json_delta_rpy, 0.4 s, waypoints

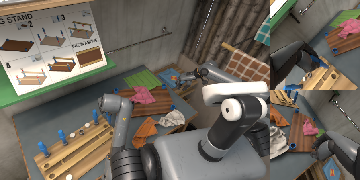R 589 -243 947, 1 0 -100, 55 84 1, 10, tips 17 33 124, 25 60 125, 6 60 125, -14 60 121. L 463 242 979, 1 0 -100, -98 -18 -1, 13, tips 17 -31 123, 25 -61 125, 6 -61 126, -13 -55 121. Base. Camera -116 283 1730, 67 -20 -71, -23 -97 7

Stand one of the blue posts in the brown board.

{"right": {"position": {"x": 18.1, "y": -20.0, "z": 6.5}, "rotation": {"roll": 0.0, "pitch": 0.1, "yaw": -0.9}, "thumb": {"thumb_x": 0.5, "thumb_y": 0.0, "thumb_z": 0.3}, "index": {"index_x": 0.1, "index_y": -0.1, "index_z": 0.0}, "middle": {"middle_x": 0.0, "middle_y": -0.7, "middle_z": 0.3}, "ring": {"ring_x": -0.4, "ring_y": -0.1, "ring_z": 0.0}}, "left": {"position": {"x": 24.7, "y": -96.8, "z": 5.2}, "rotation": {"roll": -0.2, "pitch": 0.3, "yaw": -6.7}, "grip": 0.00, "thumb": {"thumb_x": 4.1, "thumb_y": -26.3, "thumb_z": -9.8}, "index": {"index_x": -1.0, "index_y": 15.4, "index_z": -6.2}, "middle": {"middle_x": 0.0, "middle_y": 13.2, "middle_z": -7.1}, "ring": {"ring_x": -0.1, "ring_y": 0.0, "ring_z": 0.0}}}
